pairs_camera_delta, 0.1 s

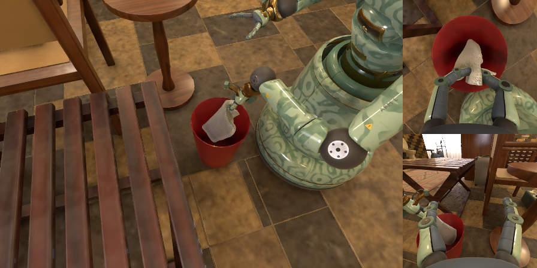R 118 -331 712, -88 45 -17, -48 -81 34, 83, tips 0 -50 96, 0 49 97. L 92 -93 755, -40 30 87, 37 -81 45, 1, tips 0 10 94, 0 -2 91. Camera 996, 1 -48 -88

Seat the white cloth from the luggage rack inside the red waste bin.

R: position x=+0 y=+0 z=+0 rotation rx=+0.0 ry=-0.1 rz=+0.0 | L: position x=-6 y=+21 z=+43 rotation rx=+0.0 ry=+0.0 rz=+0.1 grip=-1 thumb thumb_x=+0 thumb_y=-29 thumb_z=-23 index index_x=+0 index_y=+30 index_z=-32
